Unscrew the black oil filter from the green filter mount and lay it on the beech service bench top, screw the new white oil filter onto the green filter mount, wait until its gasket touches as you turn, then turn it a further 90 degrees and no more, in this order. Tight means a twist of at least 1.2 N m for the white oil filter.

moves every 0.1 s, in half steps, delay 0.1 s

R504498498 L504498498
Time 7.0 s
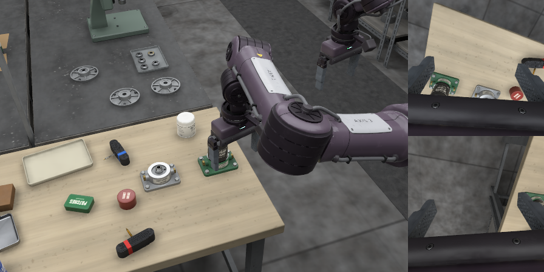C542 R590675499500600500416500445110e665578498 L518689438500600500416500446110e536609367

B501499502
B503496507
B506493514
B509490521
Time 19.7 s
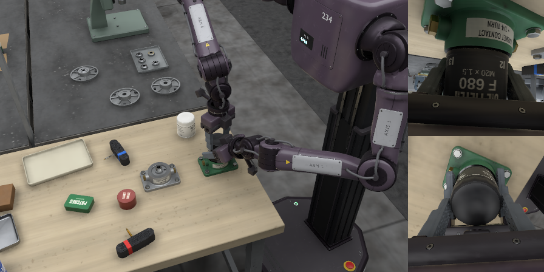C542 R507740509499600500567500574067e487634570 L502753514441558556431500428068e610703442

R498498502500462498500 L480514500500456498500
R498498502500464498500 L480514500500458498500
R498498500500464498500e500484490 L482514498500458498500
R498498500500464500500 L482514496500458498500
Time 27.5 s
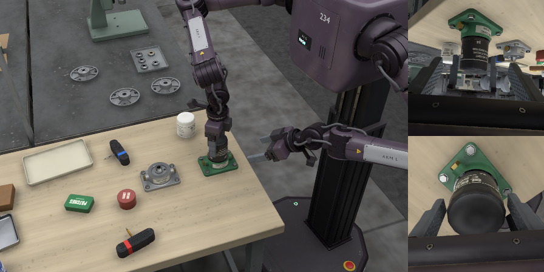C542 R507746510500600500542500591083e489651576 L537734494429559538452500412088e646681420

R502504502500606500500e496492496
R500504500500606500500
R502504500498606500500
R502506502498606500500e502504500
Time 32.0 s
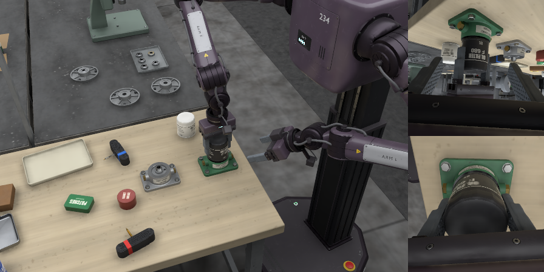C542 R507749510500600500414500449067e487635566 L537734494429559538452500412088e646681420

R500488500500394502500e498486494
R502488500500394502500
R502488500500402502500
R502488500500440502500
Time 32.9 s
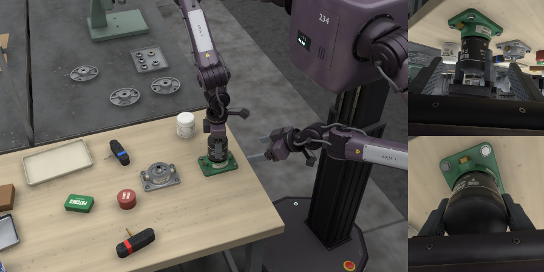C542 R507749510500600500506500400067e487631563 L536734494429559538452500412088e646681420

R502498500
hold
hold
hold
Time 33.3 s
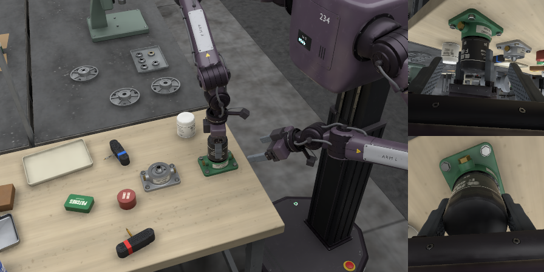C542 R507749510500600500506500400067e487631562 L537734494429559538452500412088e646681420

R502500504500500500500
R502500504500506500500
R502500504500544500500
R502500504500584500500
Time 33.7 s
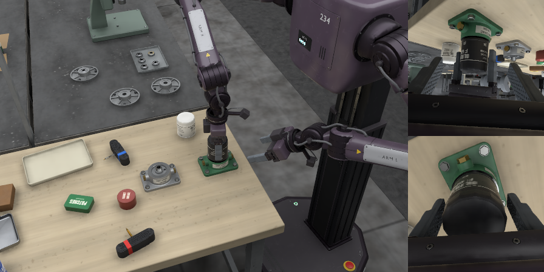C542 R507749509500600500504500400082e487631563 L537735494429559538452500412088e646682420

R502500502500600500500
R500500502500602500500
R502498502500602500500
R502498502500602502500
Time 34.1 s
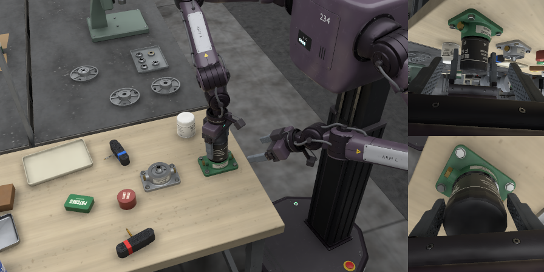C542 R507749509500600500438500422082e487637567 L537735494429559538452500412088e646682420

R502500500498604502500
R502500500498604500500e504522512
R500498502500602500500
R500498502500602500500
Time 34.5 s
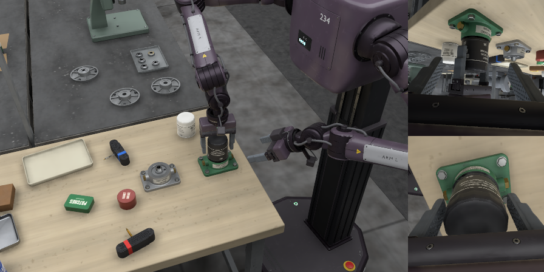C542 R507749509500600500401500490082e487643570 L537734494429559538452500412088e646681420

R502500502500602500500
R502500500500602500500
R502498500500602500500e504516506
R502498502500604502500
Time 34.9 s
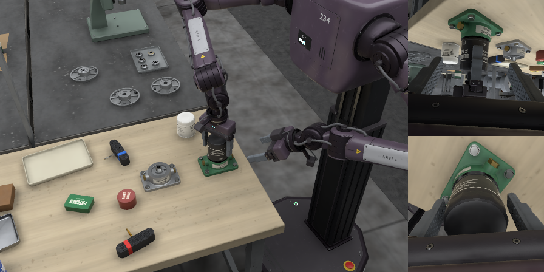C542 R507749509500600500423500564082e488648573 L537735494429559538452500412088e646681420

R502498502500604502500
R502500502500602500500
R500500502498602500500
R502500502500602500500e504514504
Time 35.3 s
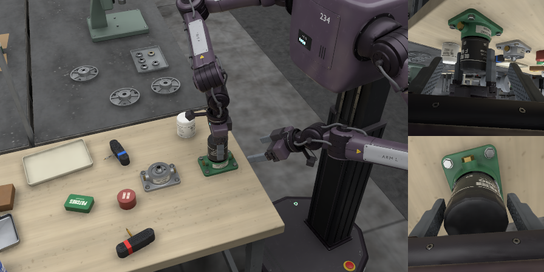C542 R507749510500600500492500600082e490652575 L537735494429559538452500412088e646681420

R502498500500602500500
R502498498500602500500e498496496
R502498502500604500500
R500498502500604502500e500502502
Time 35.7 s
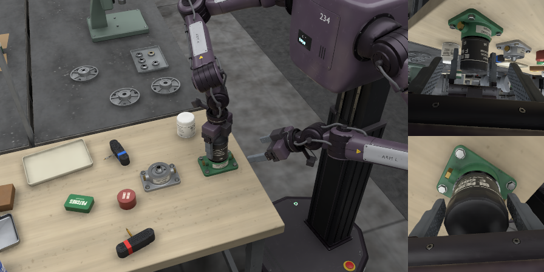C542 R507749510500600500565500576082e490654576 L537734494429559538452500412088e646681420

R502500502500602500500e498496496
R502498500500602500500
R500498500500602500500e502506500
R502500502500602500500e498496498
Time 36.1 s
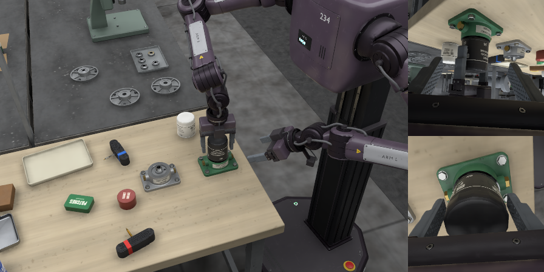C542 R507749509500600500600500507082e490655576 L537734494429559538452500412088e646681420

R502500502498604500500
R502498502500604500500e504512504
R502498502500602500500
R502498500500594500500
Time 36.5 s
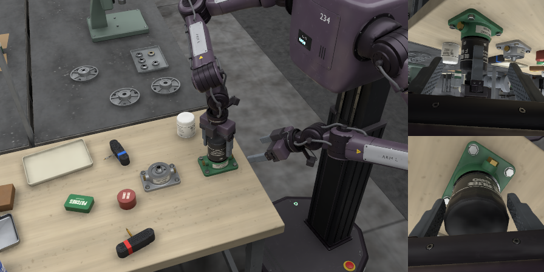C542 R507749510500600500574500433082e491656577 L537734494429559538452500412088e646681420

R502500502500558500500
R500500500500520500500
hold
R502498500500500500460
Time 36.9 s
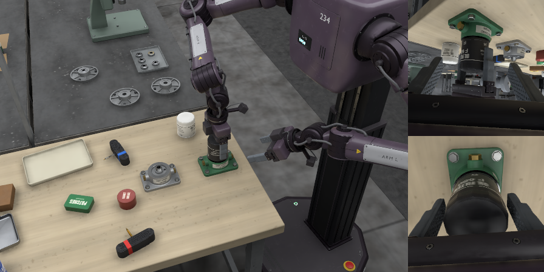C542 R507749510500600500537500407082e492658578 L537734494429559538452500412088e646681420

R502498502498500500460
R502498502498498500460
hold
R502500500500500502460
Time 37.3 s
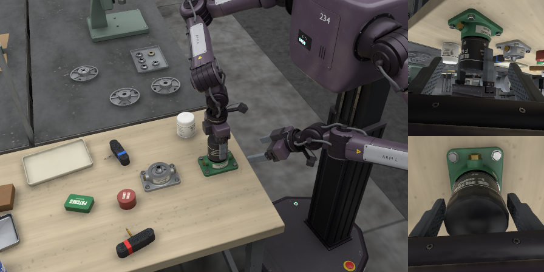C542 R507749510500600500537500407080e492658578 L537734494429559538452500412088e646681420

R502500502502500502460
R502500502500500500490
R502500502500500500490
R502500502500500500490
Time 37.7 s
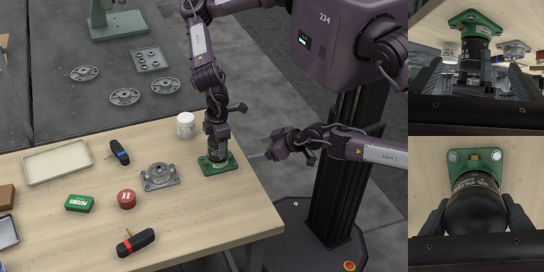C542 R507749509500600500537500407068e492658578 L537734494429559538452500412088e646681420

hold
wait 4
R502500502502456500500e492484490
R502498502502412500500
R502498502502400500500
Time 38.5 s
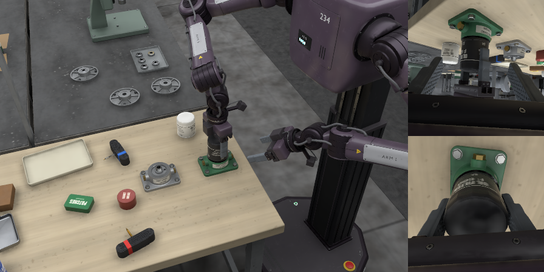C542 R507749509500600500558500419068e491657578 L537734494429559538452500412088e646681420

R502498502502400502500
R502498502502398502500
R502498502502396502500e492480486
R500498502502398502500
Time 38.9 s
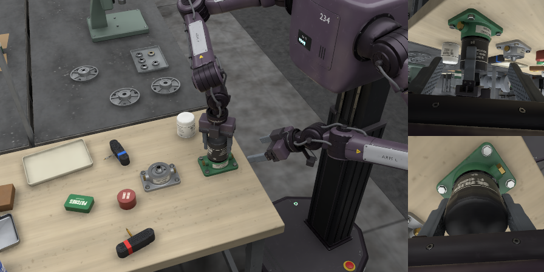C542 R507749509500600500599500483068e490654576 L537734494429559538452500412088e646681420

R500498502502398502500
R500496502500398502500e494478486
R500496502500398502500
R500496502500398502500
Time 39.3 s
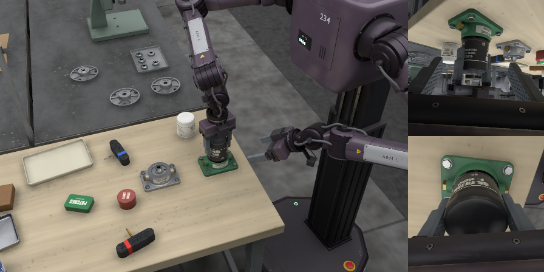C542 R507749509500600500581500558068e489649574 L537734494429559538452500412088e646681420

R500496502500398502500e494476486
R500496502500398502500
R498496502500398502500
R498494500500398502500e496474482
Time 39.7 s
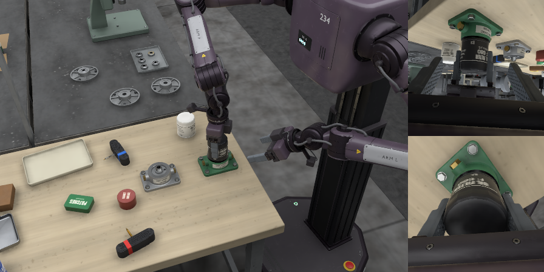C542 R507748510500600500516500599068e488644572 L537734494429559538452500412088e646682420

R498494500500398502500
R498494500500398502500
R498494500500398502500
R498494500500398502500e496470484
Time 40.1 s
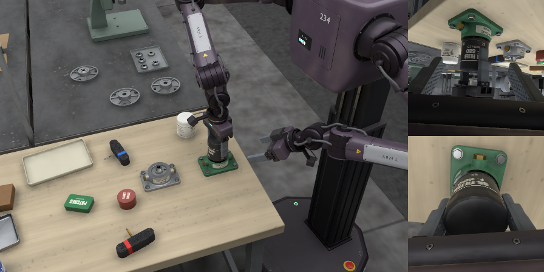C542 R507748510500600500441500581068e487639569 L537734494429559538452500412088e646681420

R500494500500398502500
R500494500500398500500e498486494
R500492498500398500500
R500492498500398500500e500498502
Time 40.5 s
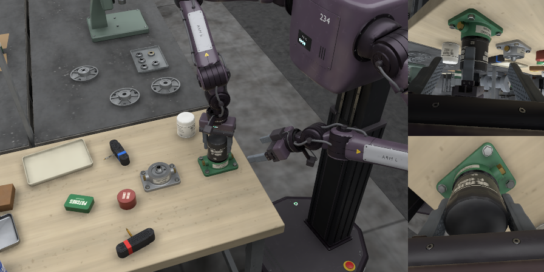C542 R507748510500600500401500515068e487635566 L537735494429559538452500412088e646682420

R500492498500398500500e500500502
R500492500500398500500e500500504 Le498504502
R502492500500398500500e498494500
R502492500500398500500e498492500
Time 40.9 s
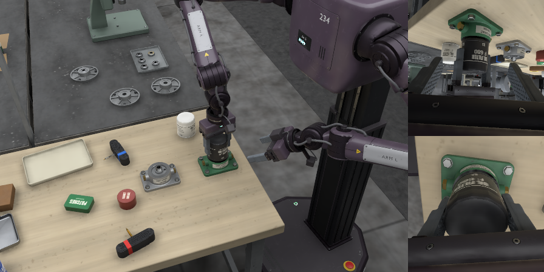C542 R507748510500600500420500440068e487635566 L537734494429559538452500412088e646682420

R502492500500398500500e498494500
R502490500500398500500e498486492
R502490500500406500500
R502490500500442500500
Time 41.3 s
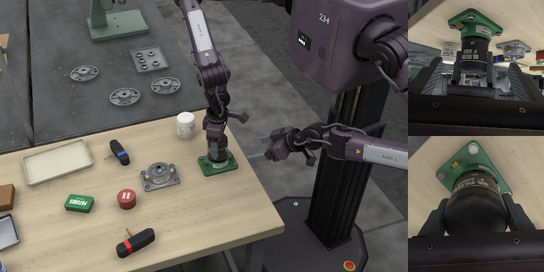C542 R507748510500600500485500401068e487634565 L537734494429559538452500412088e646682420

R502490500500480500500
hold
hold
R502496500
R502500500500500500515
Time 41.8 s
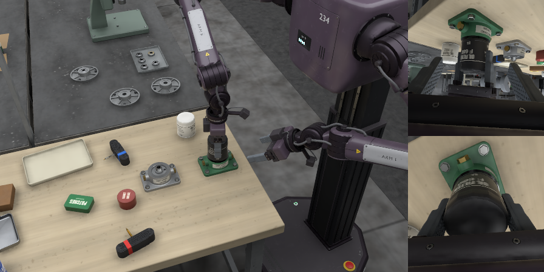C542 R507748510500600500502500400068e487632564 L537734494429559538452500412088e646681420

hold
hold
hold
hold
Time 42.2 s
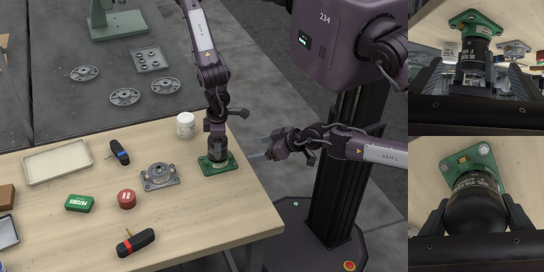C542 R507748510500600500502500400068e487632564 L537734494429559538452500412088e646681420

hold
R504500504500508500500
R502500504500544500500
R502500502500584500500
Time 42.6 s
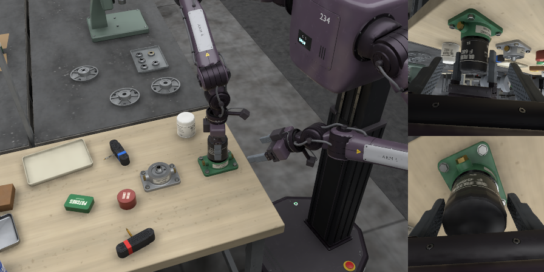C542 R507748509500600500500500400083e487632564 L537735494429559538452500412088e646681420

R500500502500600500500
R502500502500602500500
R502498502500602500500
R502498502500602500500
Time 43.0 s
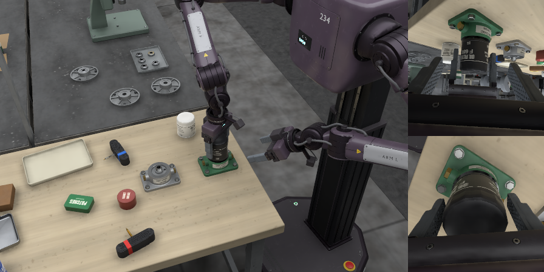C542 R507749509500600500435500424083e487638568 L537735494429559538452500412088e646681420

R502500502500602500500e502520514
R500500502500602502500
R500498502500602502500
R502498500498602500500
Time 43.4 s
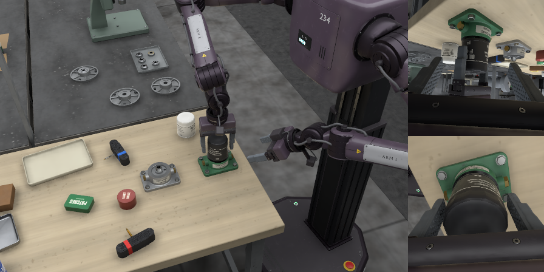C542 R507749510500600500400500493083e487643571 L537734494429559538452500412088e646681420

R502500500498602500500
R502500502500602500500e504518506
R502498502500602500500
R502498500500602500500
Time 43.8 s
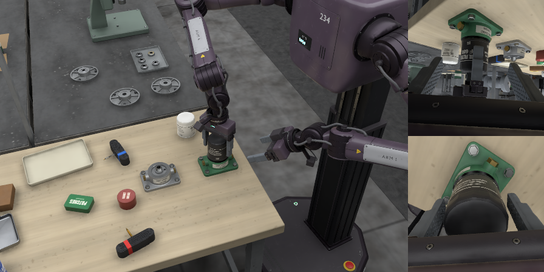C542 R507749510500600500425500566083e488648574 L537735494429559538452500412088e646681420

R502500500500602500500
R502500502500602500500
R502498500500602502500e504514504
R502498500500602500500
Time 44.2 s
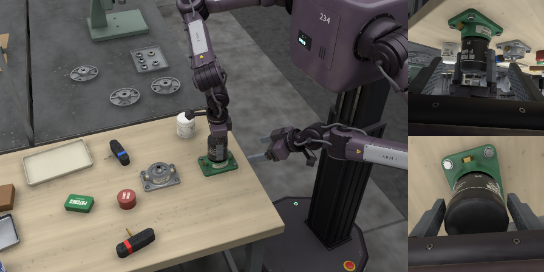C542 R507749510500600500494500600083e490653576 L537734494429559538452500412088e646681420

R502498500500602500500e500502500
R500500502500602500500e498496496
R500498500500602500500
R502498502500602500500e500502500
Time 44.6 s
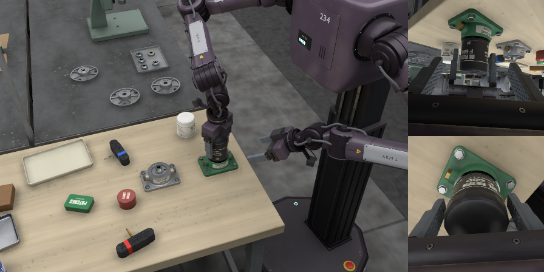C542 R507748509500600500567500574083e490654576 L537735494429559538452500412088e646681420

R502500504500602502500e498494498
R500500500500602502500
R502498500500604500500e498498498
R502498502498602500500e498494498
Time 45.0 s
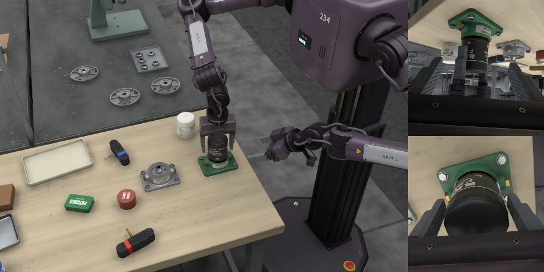C542 R507749509499600500600501504083e491655576 L537734494429559538452500412088e646681420

R502498500498602500500
R502500502500602500500
R502500504500602500500e506516504
R502498500498596500500
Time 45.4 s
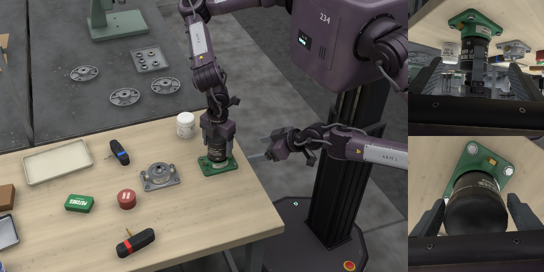C542 R507748510499600500573501432083e491656577 L537734494429559538452500412088e646681420

R502498500500558500500
R502500502500518500500
hold
R502500502500500500460
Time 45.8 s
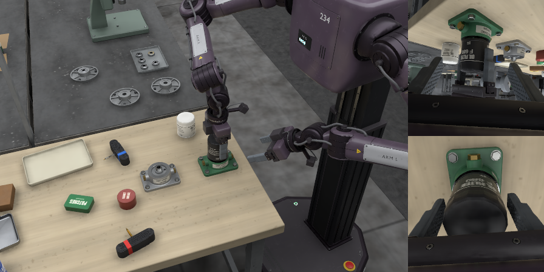C542 R507748509499600500535500406083e492658578 L537735494429559538452500412088e646681420

R502498500500500500460
R502498500500500500460
hold
R500500500500500500460
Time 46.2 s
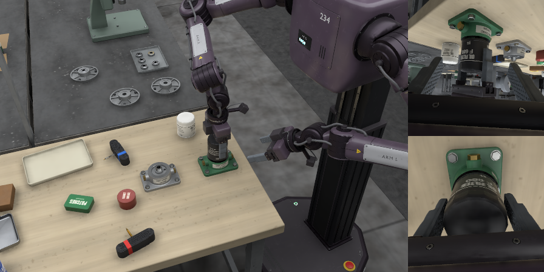C542 R507748510499600500535500406068e492658578 L537734494429559538452500412088e646681420

R502500500500500500490
R502500500500500500490
R502500500500500500490
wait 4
R502498500500456500500
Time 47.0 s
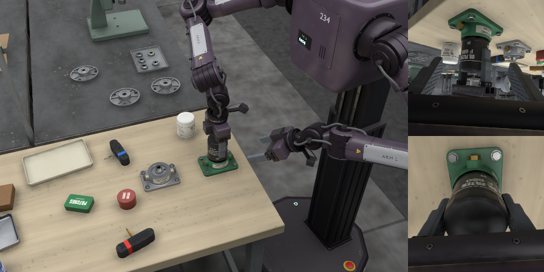C542 R507748510499600500535501406067e492658578 L537734494429559538452500412088e646681420

R502498500500412500500e492482494
R502498500500398500500
R502498500500398500500
R500498500500398500500
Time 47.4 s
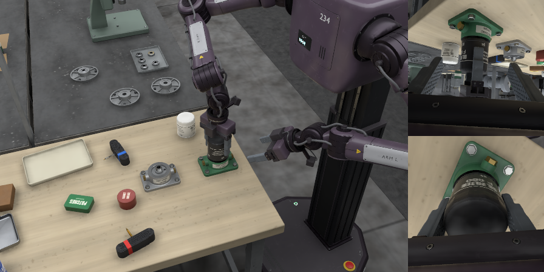C542 R507748510499600500584500445067e491655577 L537734494429559538452500412088e646682420

R500498500500398500500e492476490
R500496502502398500500
R500496502502398500500
R500496502502398500500
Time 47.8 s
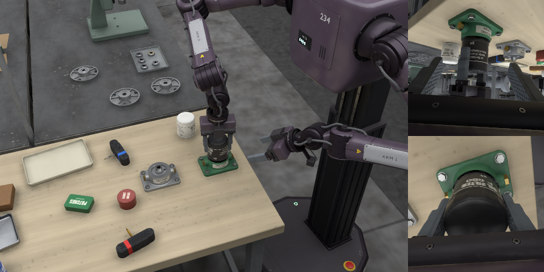C542 R507748510500600499598500521067e489651575 L537735494429559538452500412088e646681420

R500496502502398500500
R500496502502398500500e494478484
R500496500502398502500
R500496500502398502500
